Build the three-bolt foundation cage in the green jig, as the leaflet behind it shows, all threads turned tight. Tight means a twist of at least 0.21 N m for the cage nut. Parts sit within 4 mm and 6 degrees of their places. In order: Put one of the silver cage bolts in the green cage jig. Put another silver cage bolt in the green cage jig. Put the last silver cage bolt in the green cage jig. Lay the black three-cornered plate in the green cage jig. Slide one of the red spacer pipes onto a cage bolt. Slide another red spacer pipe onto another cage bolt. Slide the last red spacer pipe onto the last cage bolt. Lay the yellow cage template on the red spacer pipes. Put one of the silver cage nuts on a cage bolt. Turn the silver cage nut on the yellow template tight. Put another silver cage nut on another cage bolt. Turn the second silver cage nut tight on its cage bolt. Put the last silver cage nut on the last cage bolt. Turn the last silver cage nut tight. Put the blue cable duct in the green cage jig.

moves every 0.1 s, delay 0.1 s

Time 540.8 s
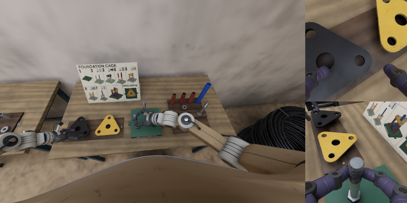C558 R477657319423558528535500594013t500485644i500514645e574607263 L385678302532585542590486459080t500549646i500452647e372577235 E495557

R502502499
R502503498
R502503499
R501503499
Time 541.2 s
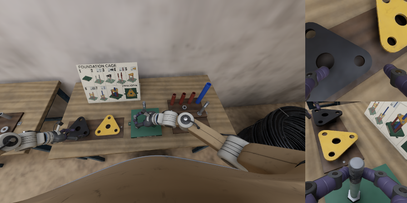C558 R477659319423558528535500594013t500485644i500514645e574607263 L385678302532585542590486459080t500549646i500452647e372577235 E495557

R501503499
R501503499
hold
R502500499
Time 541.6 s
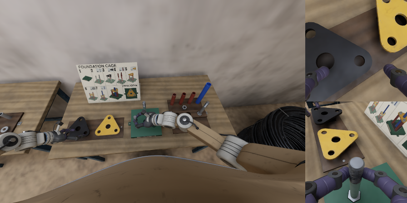C558 R477660319423557528535500594013t500485644i500514645e573607263 L385678302532585542590486459080t500549646i500452647e372577235 E495557

R502498499
hold
R501498499
hold
hold
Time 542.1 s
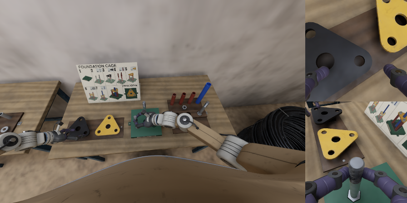C558 R477660319423558528535500594013t500485644i500514645e573607263 L385678302532585542590486459080t500549646i500452647e372577235 E495557

hold
R501499499t500515494i500478490
Rt500501500i500498500
Rt500498500i500502500
Rt500496500i500504500
Rt500496499i500504499
Rt500497500
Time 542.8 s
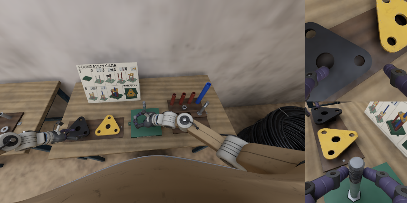C558 R477661319423558528535500594021t500480645i500518645e573607263 L385678302532585542590486459080t500549646i500452647e372577235 E495557

Ri500503500
Rt500498501i500504501
Rt500498501
Rt500498501i500503501
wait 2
R510488496t500499500
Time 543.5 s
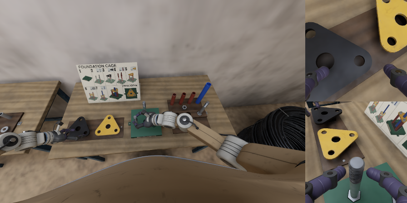C558 R477661319423558528535500594029t500477646i500523646e573607263 L385678302532585542590486459080t500549646i500452647e372577235 E495557

R519477493
R527470491500501500500
R532469491500503501500t500495500i500505500
R541477496500510501500
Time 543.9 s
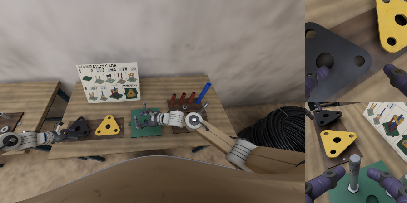C558 R487650316424558530537500593032t500475646i500524646e584607259 L385678302532585542590486459080t500549646i500452647e372577235 E495557

R550488502500517501500
R555495507500522501500
R557498508500524501500e525497464
R557500509500524500500
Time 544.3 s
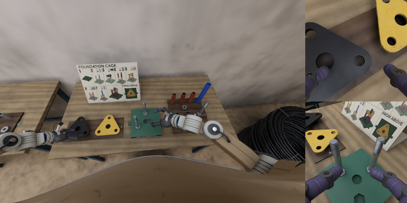C557 R508647319435557549560501580040t500471646i500528646e596607245 L385678302532585542590486459080t500549646i500452647e372577235 E495557

R558501509501525500500
R557502509501526500500
R558504509501526500500
R557505510501526500500
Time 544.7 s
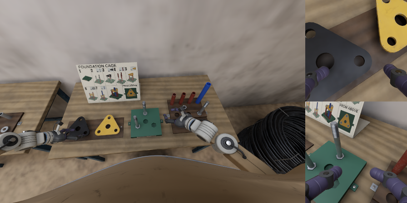C557 R528647323452557567581501558040t500471646i500528646e600605234 L385678302532585542590486459080t500549646i500452647e372577235 E495557

R557506510501526500500
R557506509500525500500e493499483
R558506509500526500500e492500488
R557506510500526499500
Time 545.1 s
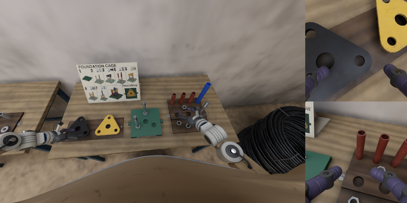C557 R555650329481557580597501522040t500471646i500528646e599604224 L385678303532585542590486459080t500549646i500452647e372577236 E495557

R557506510501525499500
R556506510501525499500
R554506509500524500500
R545505507500520500500
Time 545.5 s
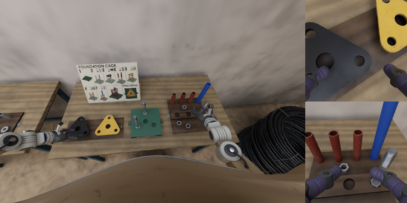C557 R578653334509556582599501488040t500471646i500528646e593606224 L385678303532585542590486459080t500549646i500452647e372577236 E495557

R532503505500515499500
R518502502500509499500
R507500500
hold
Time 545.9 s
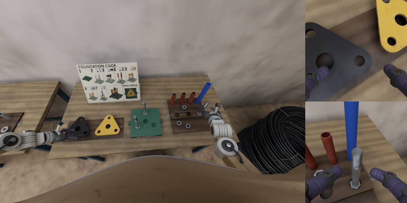C557 R587654335521556580597500475040t500471646i500528646e590607225 L385678302532585542590486459080t500549646i500452647e372577235 E495557

hold
R503504507 L503506502
R505509514501501500500t500506499i500491498e501503516 L505515504
R505511517t500504500i500496500 L505517505
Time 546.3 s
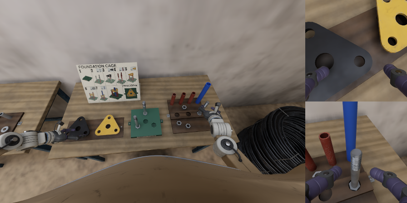C557 R588656339521556580597500474038t500472646i500527646e590608229 L386681304533585542590486459080t500549646i500452647e374580238 E495557

R505509514t500504501i500496501 L504514505
R504507511t500506499i500492499 L503512503
R503505508t500517494i500476491 L502510502
R503503504t500500501i500501500 L502508502500500501500
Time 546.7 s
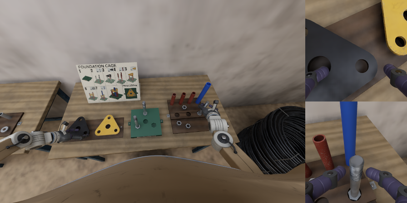C558 R589660343522556580597500474017t500482644i500515644e589609233 L386687305533585542590486459081t500549646i500452647e379584242 E495557

R502501502t500497502i500505503 L502507502
Rt500506498i500491498 L501505501
Rt500520491i500471487 L501504499
Rt500528485i500460476
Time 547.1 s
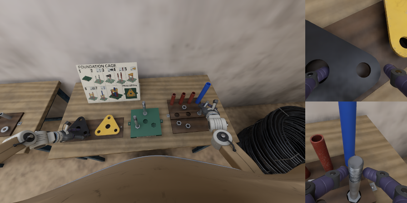C557 R589660344522556580597500474016t500483645i500515645e589609235 L387689307532585542590487458079t500549646i500454647e380586244 E495557

Rt500526487i500464478
Rt500526487 Li500497500
Lt500494500i500505500
Ri500464478 Lt500488500i500512500
hold
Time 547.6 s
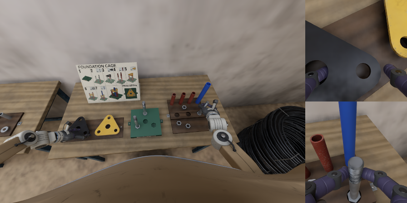C558 R589660344522556580597500474013t500484644i500513645e589609234 L387689307532585542590488458073t500546646i500456647e381586244 E495557

Lt500501500i500502500
Lt500494499i500513498
Lt500484497i500525495
Lt500478496i500532492
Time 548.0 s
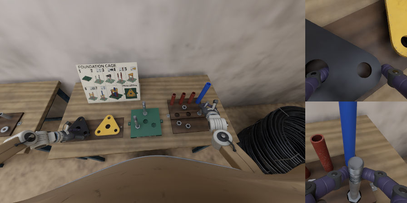C558 R589660344522556580597500474013t500484644i500513645e589609234 L387690306532585542590487458067t500543646i500460647e381586244 E495557

hold
Lt500476495i500534491
Li500533492
hold
Lt500477496
